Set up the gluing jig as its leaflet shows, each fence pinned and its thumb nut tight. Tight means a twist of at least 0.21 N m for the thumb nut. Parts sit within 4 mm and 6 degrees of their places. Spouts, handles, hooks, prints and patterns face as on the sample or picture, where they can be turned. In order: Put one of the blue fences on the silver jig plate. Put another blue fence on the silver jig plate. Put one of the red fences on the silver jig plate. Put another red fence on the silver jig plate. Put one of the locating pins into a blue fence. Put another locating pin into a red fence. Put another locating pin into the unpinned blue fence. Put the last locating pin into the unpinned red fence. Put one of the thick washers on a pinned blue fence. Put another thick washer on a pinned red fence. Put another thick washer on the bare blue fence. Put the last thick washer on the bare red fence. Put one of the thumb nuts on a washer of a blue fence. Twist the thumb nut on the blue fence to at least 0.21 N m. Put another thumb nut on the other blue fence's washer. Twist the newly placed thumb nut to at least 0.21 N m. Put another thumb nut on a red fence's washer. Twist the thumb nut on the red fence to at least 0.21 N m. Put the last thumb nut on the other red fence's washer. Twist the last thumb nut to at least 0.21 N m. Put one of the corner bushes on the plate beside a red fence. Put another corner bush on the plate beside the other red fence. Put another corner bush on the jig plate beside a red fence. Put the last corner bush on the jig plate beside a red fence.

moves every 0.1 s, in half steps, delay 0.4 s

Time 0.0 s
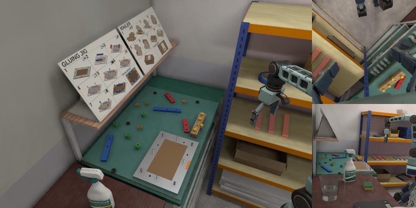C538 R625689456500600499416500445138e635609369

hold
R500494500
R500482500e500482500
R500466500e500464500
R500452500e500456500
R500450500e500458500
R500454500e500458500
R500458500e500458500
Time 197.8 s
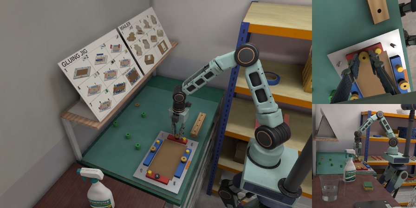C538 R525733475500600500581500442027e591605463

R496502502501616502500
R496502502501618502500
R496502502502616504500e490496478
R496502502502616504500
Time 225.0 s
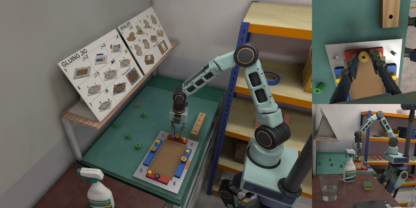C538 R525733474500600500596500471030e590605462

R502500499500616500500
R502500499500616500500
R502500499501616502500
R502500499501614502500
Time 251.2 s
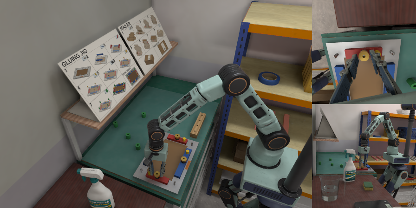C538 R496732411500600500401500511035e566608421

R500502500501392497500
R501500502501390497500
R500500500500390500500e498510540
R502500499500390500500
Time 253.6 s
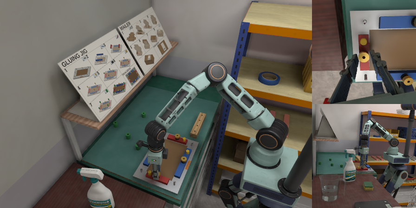C538 R495733411500600500516500599035e559627461

hold
R500502500
hold
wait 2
R500500500500526500465
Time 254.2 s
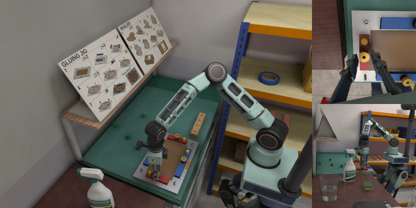C538 R495733411500600500515500599035e559628461

R500500500500554500500e502490490
R500500500498580501500
R502500499498598501500
R502500499501608502500
R502500499501608502500
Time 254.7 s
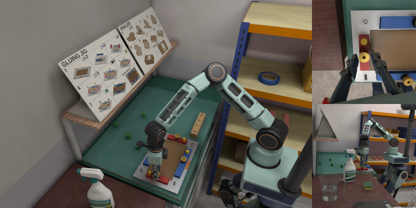C538 R495733411500600500522500598035e559627461

R500500500498610501500
R500500500498610501500e504480470
R499500498500610500500
R499500498500608500500
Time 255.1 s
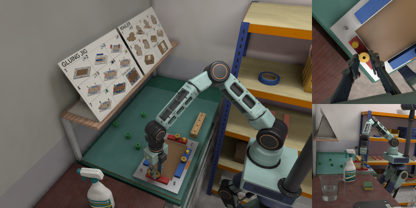C538 R495733411500600500579500562029e560622455

R499500498501610502500
R499500498501610502500
R499500498501612502500
R499500498499610503500e504488470
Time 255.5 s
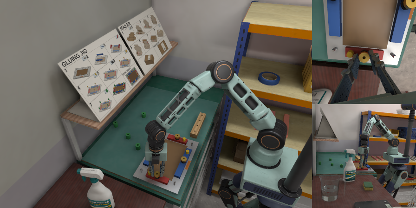C538 R496733411500600500599500484029e561617448

R497500499499608503500
R497500499500610500500
R498500501500610500500
R498500501501612502500
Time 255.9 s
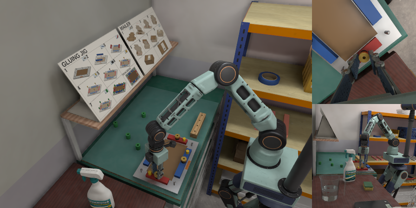C538 R496733411500600500555500416029e563613440

R498500501501610502500
R498500501498608501500
R498500501498608501500
R498500501501610502500
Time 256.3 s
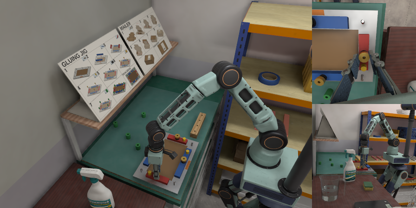C538 R496733411501600500475500403028e563611433

R498500501501608502500
R498500501500612500500e504498474
R498500501500612500500
R500500500500608500500
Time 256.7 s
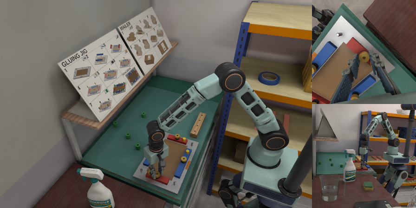C538 R496733411500600499412500452028e564609426

R501500502500608500500
R501500502500604500500
R500498500500594500500
R500498500500574500500
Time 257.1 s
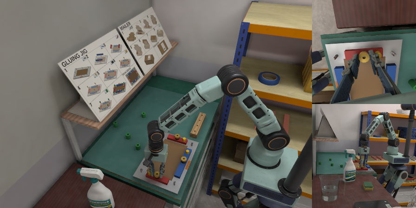C538 R496734411500600500405500532028e565609419

R500498500500542500500
hold
R500498500500502500500
hold
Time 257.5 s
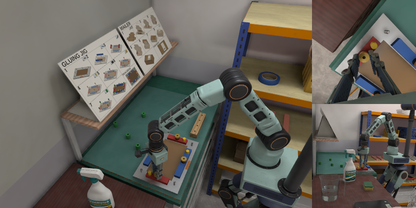C538 R495734411500600500455500589028e565609413

R500498500500496500510
R500498500500474500507
R502496499502448499500
R502496499502422499500
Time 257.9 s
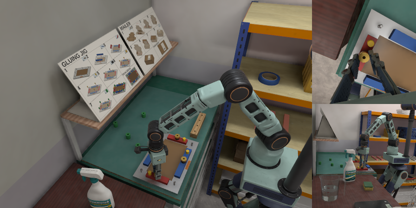C538 R495734412500600500472500596028e565609411

R500496500500404500500
R501496502500394500500e499496538
R501496502500390500500
R500498500500392500500
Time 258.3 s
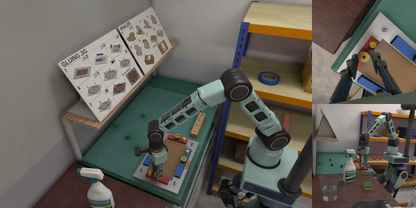C538 R496733411500600501447500585036e566609412

R499500498502390499500
R500502500502390499500
R500500500500390500500
R501500502499392498500
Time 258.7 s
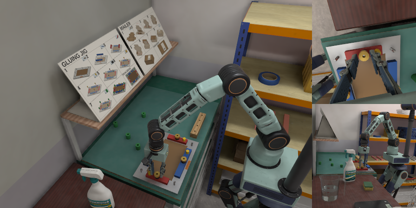C538 R496732412500600500402500522035e566608419

R500500500502392499500e496508537
R500502500502390499500
R503500501499392498500
R500500500499390498500
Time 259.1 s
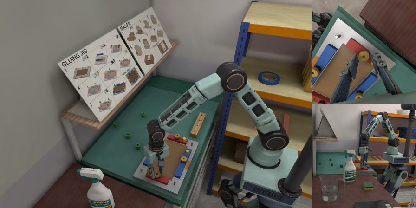C538 R496732411500600500418500443035e565609425

R500500500500390500500
R500500500500390500500
R500500500502392499500
R500500500502392499500e493516538
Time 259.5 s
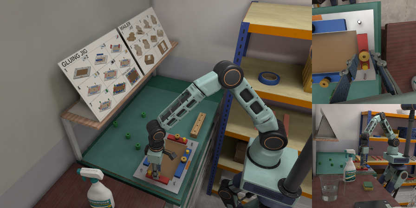C538 R496732411500600500486500401035e564610433

R500500500502390499500
R501500502499390498500
R500502500499392498500
R498502501502392499500
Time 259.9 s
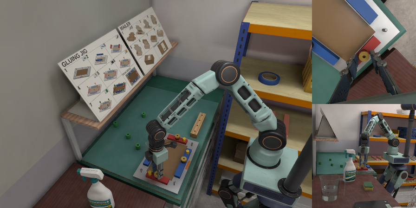C538 R496732411500600501563501423036e563612440

R498500501502392499500
R500500500499390498500
R499502498499390498500e493530540
R500504500500390500500
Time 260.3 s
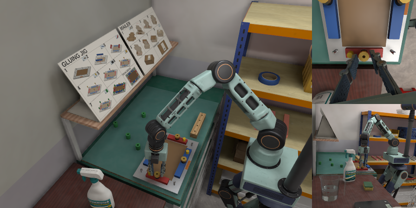C538 R496732411500600500600500494036e562616448

R500506500500396500500
R500506500502408499500
R499504498502424499500
R499502498500458500500
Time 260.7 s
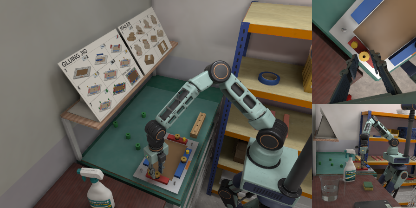C538 R495732411500600500572500570036e560622455

R501502502500486500500
R500500500
hold
hold
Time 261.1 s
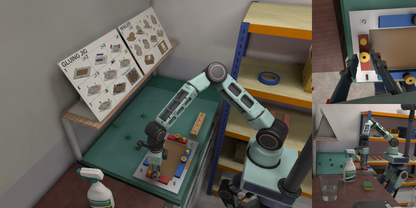C538 R495733411500600501517499598036e559627460

hold
R500500500500526500464e500498500
R500500500498554501500
R500500500498578501500
R501500502500596500500
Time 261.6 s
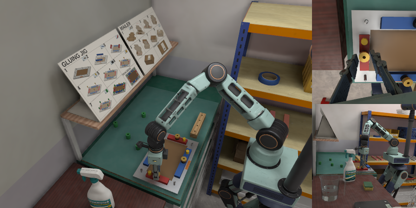C538 R495733411500600501515499599036e559627461

R502500499500606500500
R502500499500608500500
R502500499500610500500
R502500499501610502500e508478468
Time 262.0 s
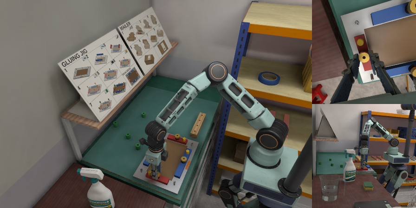C538 R495733411500600500549500587027e559625459

R500500500501612502500
R500500500499612503500
R499500498499610503500
R499500498501608502500
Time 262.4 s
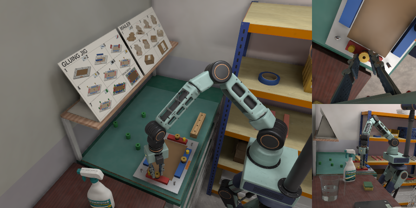C538 R496733411500600500597500525027e561619451

R499500498500608500500
R500500500500612500500
R500500500501610502500
R500500500501608502500
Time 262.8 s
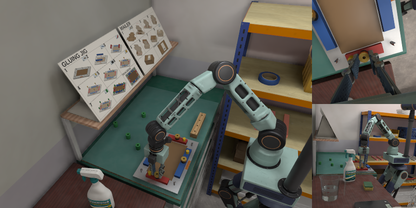C538 R496733411500600500583500445027e562615444

R498500501499610503500
R498500501498610501500e502492475
R498500501500608500500
R498500501500610500500
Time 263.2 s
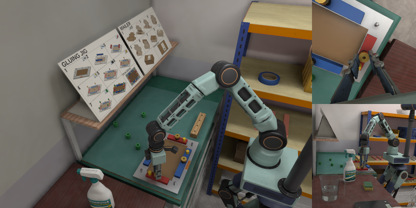C538 R496734411500600500517500401027e563612436

R498500501501608502500
R498500501501608502500
R499500503501610502500
R499500503501610502500
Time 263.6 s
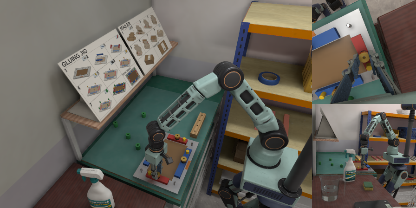C538 R496734411500600500438500421027e564610429

R501500502501610502500
R501500502501612502500e505498476
R501500502500608500500
R501500502500604500500
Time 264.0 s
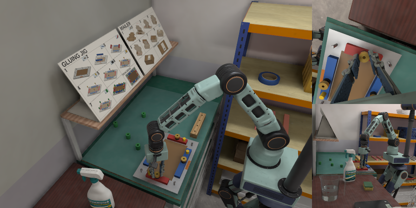C538 R496734411501600500400501491027e564609422

R501500502500592500500
R501500502500576500500
R501500502500542500500
hold
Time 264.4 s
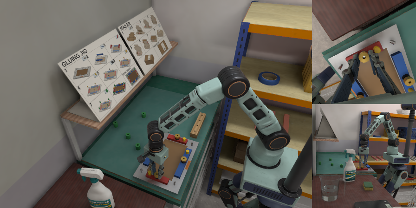C538 R495734411500600500426500567027e565609416

hold
R503498501500474500510
R503496501500446500508
R500492500500422500500
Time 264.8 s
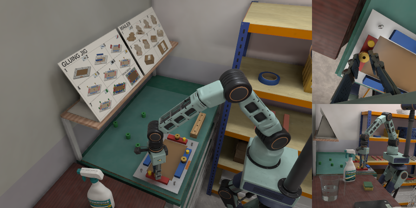C538 R495734412500600500471500596027e565609411

R499494498500404500500
R499494498500394500500
R500496500500394500500
R500498500501392502500
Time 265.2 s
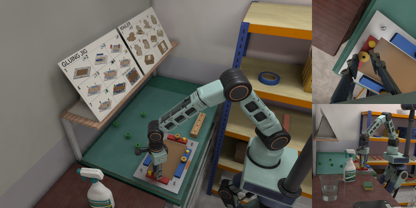C538 R496733412500600500455500589035e565609413

R500500500503392501500
R500500500502392499500e497504534
R500500500499392498500
R501500502499392498500
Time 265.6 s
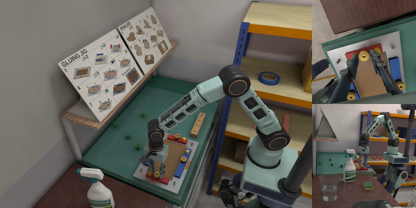C538 R496732411500600500406500533035e565608419

R502500499500392500500
R500502500502392499500
R500502500502392499500
R500500500500390500500
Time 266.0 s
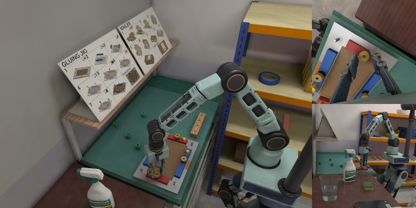C538 R496732411500600500411500454035e565609425

R500500500500390500500e496510541
R501500502502392499500
R498500501501392497500
R500500500501392497500
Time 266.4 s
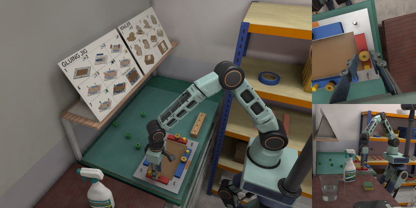C538 R496732411500600501472501404035e564610431

R500502500500392500500
R502506499500394500500
R500508500500396500500
R498506501502408499500e491522534
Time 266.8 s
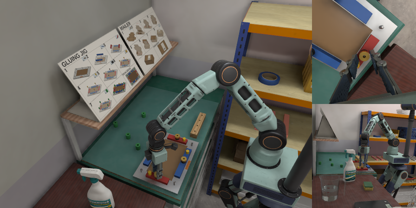C538 R496732411500600501552500414035e563612439

R500504500501430497500
R500502500499458498500
hold
hold
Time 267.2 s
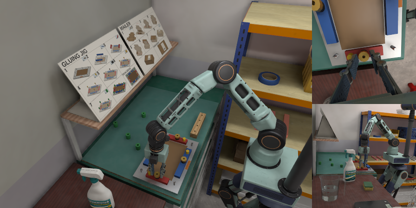C538 R496733411500600500598500478035e562616446

hold
R500502500500526500465
R500502500501554502500
R500500500501578502500
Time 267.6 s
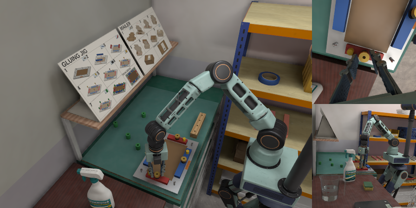C538 R496733411500600500599500512035e561619451

R500498500498596501500
R500498500498604501500
R499498498500606500500
R499498498500608500500
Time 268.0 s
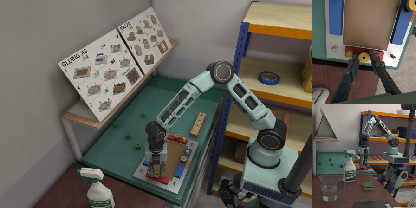C538 R496734411500600500600500493030e561617448

R499498498501606502500
R500498500501608502500
R500498500501610502500e505490472
R500498500501608502500
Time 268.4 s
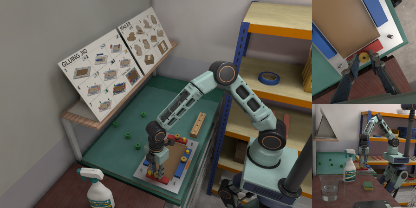C538 R496734411500600500567500426029e562614441

R498498501498608501500
R498498501498608501500
R498498501501608502500
R500498500501608502500
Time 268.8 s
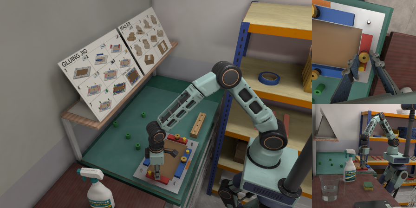C538 R496734411500600500493500400029e563611434

R501498502501608502500
R501498502500608500500
R500498500500610500500
R500500500500606500500
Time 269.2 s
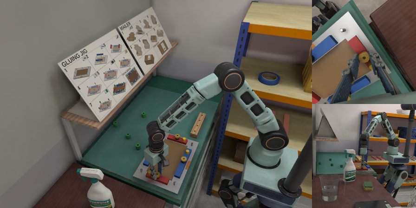C538 R496734411500600500422500437029e564610427

R500500500498610501500
R500500500498608501500
R500500500500604500500
R500500500500592500500e502502480
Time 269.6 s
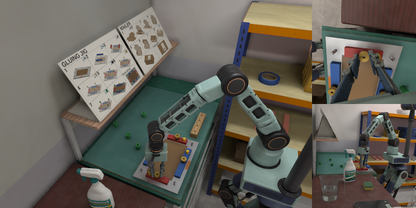C538 R496734411500600500401500513028e565609420

R500500500500574500500
R501500502500544500500
R500500500500516500500
hold
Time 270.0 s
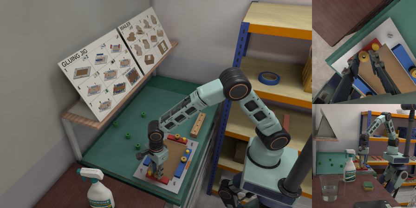C538 R496734412500600500441500581028e565609413

hold
R500500500500502500515
hold
hold
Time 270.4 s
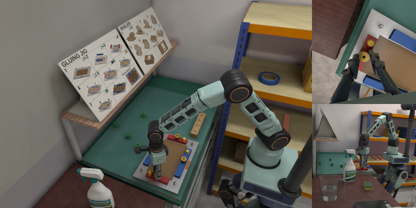C538 R496734412500600500471500596029e565609411

hold
hold
hold
R501482502500498500500
